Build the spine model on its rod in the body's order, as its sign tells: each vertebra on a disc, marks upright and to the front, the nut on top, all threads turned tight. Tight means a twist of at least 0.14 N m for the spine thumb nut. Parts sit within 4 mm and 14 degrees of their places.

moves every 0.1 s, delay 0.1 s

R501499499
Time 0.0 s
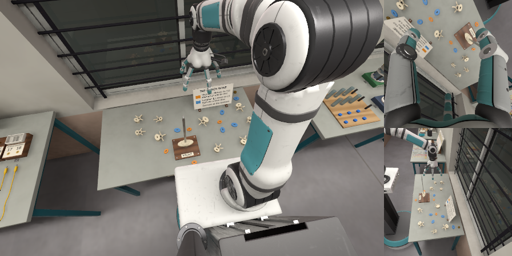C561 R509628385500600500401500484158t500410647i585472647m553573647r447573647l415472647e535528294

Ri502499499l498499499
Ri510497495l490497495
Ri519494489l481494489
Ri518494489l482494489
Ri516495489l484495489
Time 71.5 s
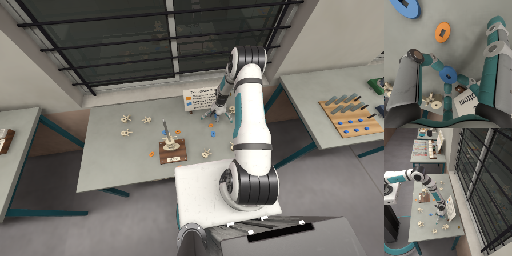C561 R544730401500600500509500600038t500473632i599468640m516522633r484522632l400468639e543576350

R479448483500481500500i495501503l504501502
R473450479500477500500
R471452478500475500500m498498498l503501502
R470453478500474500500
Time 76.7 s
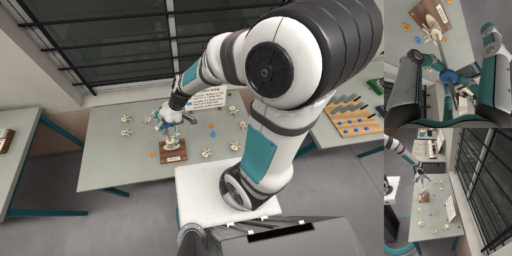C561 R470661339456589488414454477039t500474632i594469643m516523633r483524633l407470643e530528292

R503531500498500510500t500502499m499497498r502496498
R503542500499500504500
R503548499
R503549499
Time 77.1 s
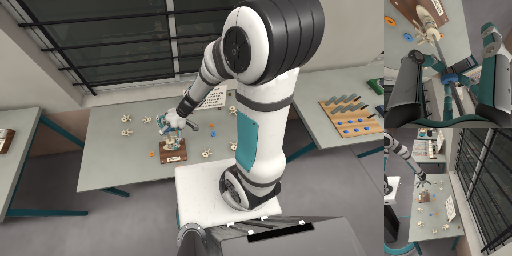C561 R470675340445582485421443478039t500476631i594469643m517523633r483524633l407470643e524535309

R503546499
R503540499
R503530499
R502520499
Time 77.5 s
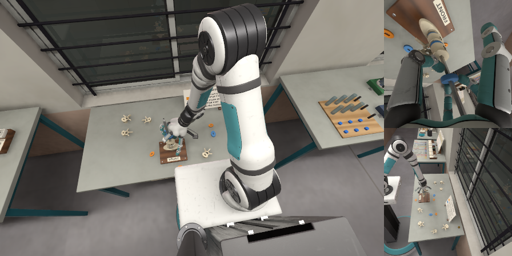C561 R470694339445582485421443478039t500476631i594469643m517523633r483525634l407470643e517546323

R502510499
hold
Rt500499501
hold
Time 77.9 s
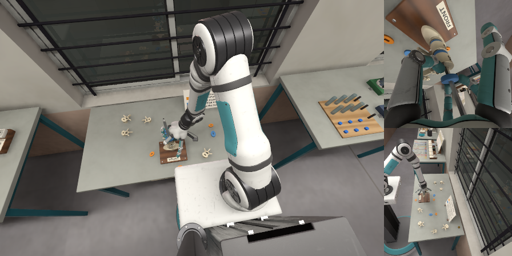C561 R470698339446583485420444478039t500477630i594469643m517523633r483525634l407470643e516548325

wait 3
Rt500498501i501500499r502496497l498500499
R503500499t500495502i508498495m499500500r501498499l491497495
Rt500491504i515495490m502503501r498501500l487496492
R505499500t500490504i515495489m503504502r498502501l487496491
R511493502t500490504i512496490r498501501l490497492
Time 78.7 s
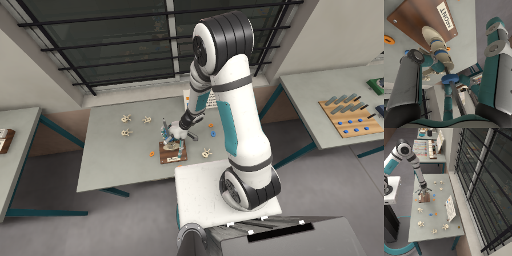C561 R471698340446583485420444478047t500471632i606466635m519526635r481527635l395466636e517548325

R519488504t500493502i507498494r499501500l492497493
R534491508t500498500
R547497513t500501500l497499497
R553503520501500497500t500501501m500500499
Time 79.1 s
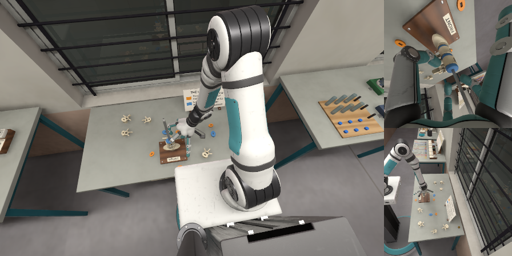C561 R485695344445582485421443478053t500466634i613463629m520528636r480528635l388463630e527546326

R554507526502500494500
R552510529502499492500
R551511531502499491500
R551511533503500490500
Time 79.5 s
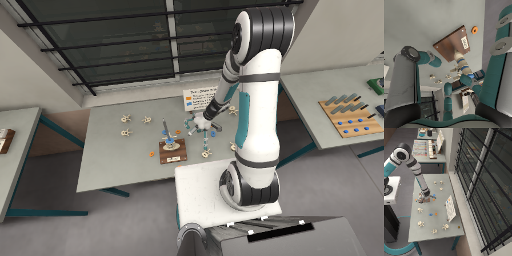C561 R508700356454588487415452476053t500466635i613463629m520528635r480528635l387463629e539548330

R550512534503500489500
R549513534503500489500
R549513534503500489500
R549513534504499489500
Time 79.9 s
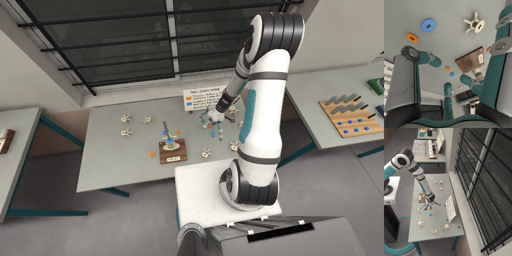C561 R530705371468594491409466475053t500466635i613463629m520528635r480528635l387463629e547554335

R548513535504499489500
R548514535503500489500
R548515535503500489500
R548516535504500489500
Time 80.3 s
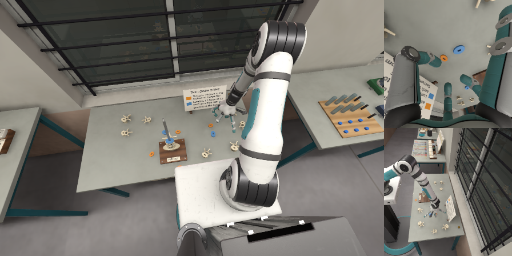C561 R552712386482598495406482473053t500466635i613463629m520528635r480528635l387463629e554561340

R546517534504500489500
R543518532503499490500
R538520529503500491500
R525522519503500493500
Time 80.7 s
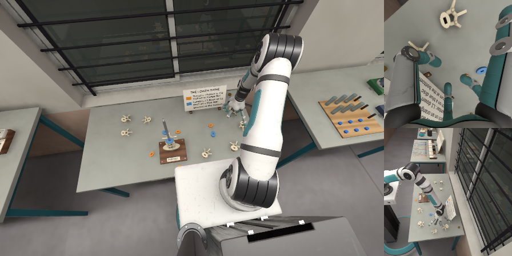C561 R571720400496600498404496472053t500466635i613463629m520528635r480528635l387463629e560573346

R511522509
R502514503
hold
hold
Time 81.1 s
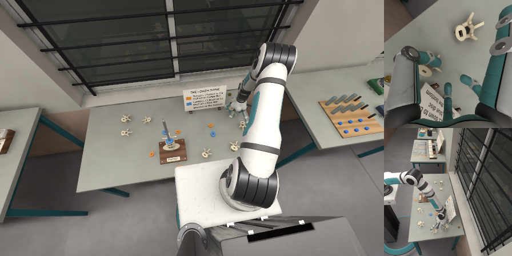C561 R574727402499600500404499472053t500466635i613463629m520528635r480528635l387463629e562579348

hold
R500499500
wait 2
R499499500
hold
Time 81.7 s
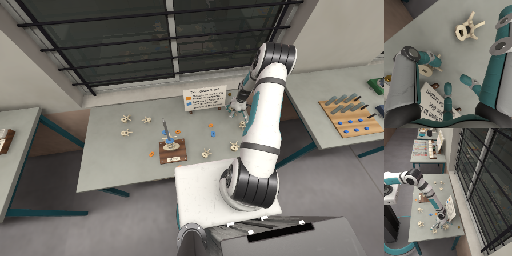C561 R574727403499600500404499472053t500466635i613463629m520528635r480528635l387463629e561579348

hold
hold
R500499493497500500500
R500499486493500500500
R499499480490500500500
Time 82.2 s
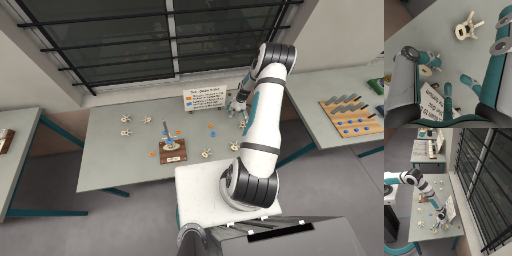C561 R574727401499600497404498472053t500466635i613463629m520528635r480528635l387463629e561579348

R498500478489500500500
R498503479489500500500
R499507483491500500500
R500510489495500500500
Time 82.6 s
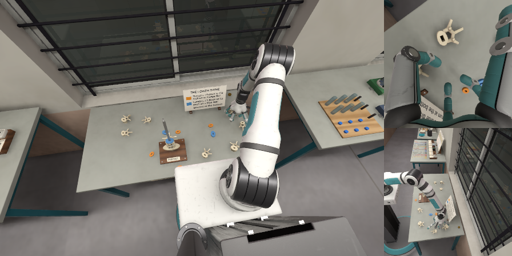C561 R573728392499598481404494473053t500466635i613463629m520528635r480528635l387463629e561581350

R501510496
R507506500
R514502501
R517500502
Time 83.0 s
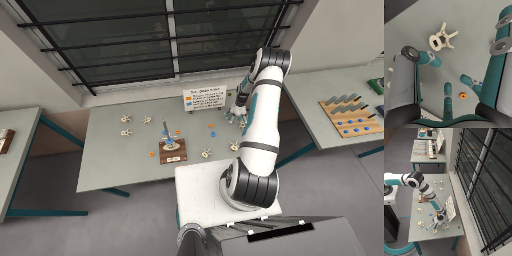C561 R575731391499598479404493473053t500466635i613463629m520528635r480528635l387464629e563584350

R517499502
R517499502
R515500501
R509500500l501500501
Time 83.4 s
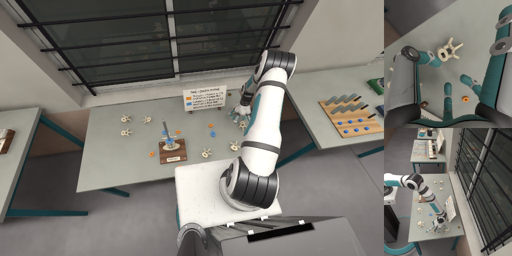C561 R583731392499598479404493473053t500466635i613463629m520528635r480528635l387464628e567586350

hold
hold
Rl502500502
hold
hold
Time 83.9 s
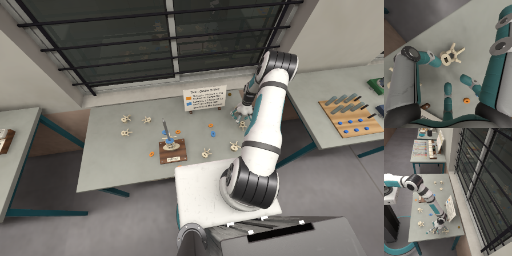C561 R584731392499598479404493473053t500466635i613463629m520528635r480528635l386463628e567586350

R500489504500500499500l501500501
R500480512502499499500l500499500
R500482527506499500500l501500500
R500491539509498500500l500501500
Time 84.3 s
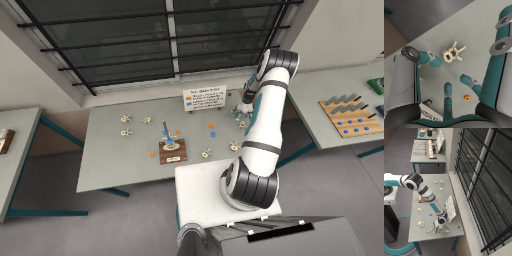C561 R584726396500598482404495471053t500466635i613463629m520528635r480528635l387463629e566583349

R500499545510498500500l499500499
R500503545510498500500
R500505537508498500500l497499497
R500504526507499500500l497499497
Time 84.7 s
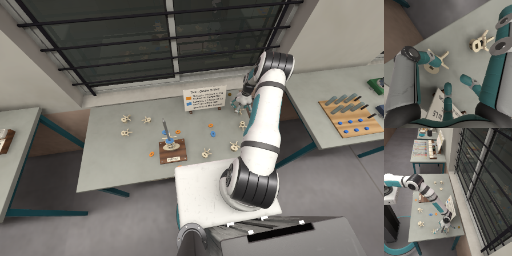C561 R584726416501600495405499468053t500466635i613463629m520528635r480528635l389464631e565591351

R500502513l497499497
hold
R500499499
hold
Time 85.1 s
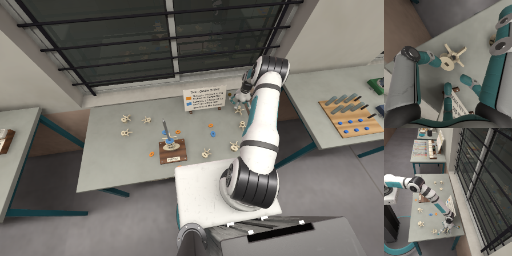C561 R584728421500600500405500468053t500466635i613463629m520528635r480528635l389464631e565592352

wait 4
R500499498
hold
hold
hold
R500502500500502500500
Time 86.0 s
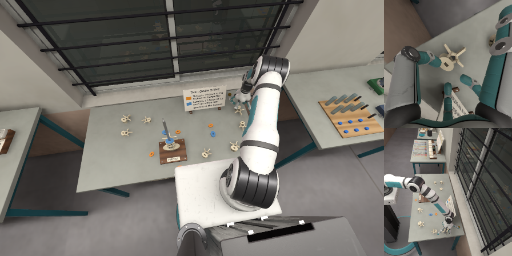C561 R584728421500600500405500468053t500466635i613463629m520528635r480528635l389464630e565592352

R501505500500505500500
R501509500500508501500
R501513500501509501500
R501516500501508500500
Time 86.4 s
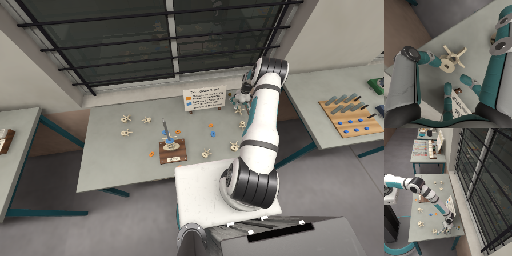C561 R585731421500600500403500476053t500466635i613463629m520528635r480528635l389464630e566596353

R501518500500507500500
R501516500
R500513499
R500506499
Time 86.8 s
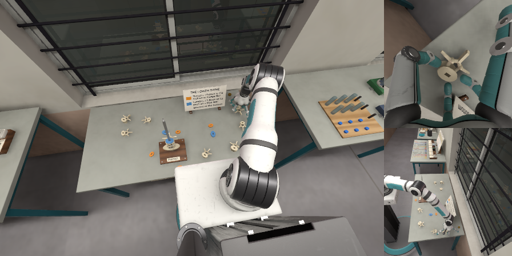C561 R585739422499600500401499484053t500466635i613463629m520528635r480528635l389464630e566603353

hold
R500499500
hold
Rt500502498m498498498r501498498l499500499
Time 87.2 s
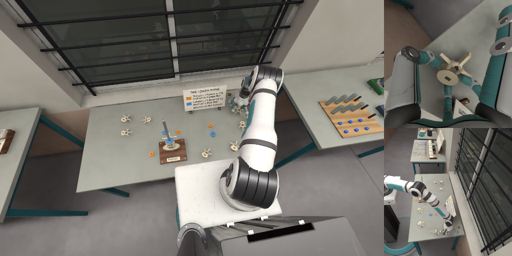C561 R585740422500600500401500484053t500466635i613463629m520528635r480528635l389464630e566603354

Rt500506498m496495498r504495498
Rt500509498m495493498r505493498
Rt500510499m494491499r506491499l498499498
Rm494491500r506492500
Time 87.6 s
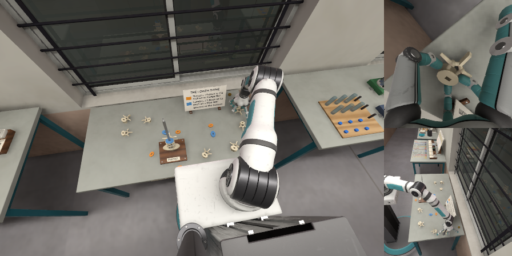C561 R585740422500600500401500484040t500473633i613463629m517523633r483523633l390464632e566603354

Rt500496500i499500501m499500499r501499499
Rt500498497i496501504m498499496r502498496l501500501
Rt500502496i494502505m497498495r503498495l505502504
R500497499i494502505m497498497r503498497l507502506
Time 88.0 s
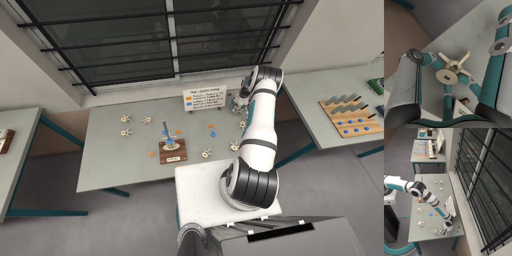C561 R585740422500600500401500484039t500470633i611464631m516521632r484521632l389464631e566603354

R500485499t500505497i494502505m496497499r504497499l506502505
R498471498500502500500i494502505l506502505
R490460492500509500500i494502505m496496499r504496499l506502504
R480454484500517500500i494502504m496496498
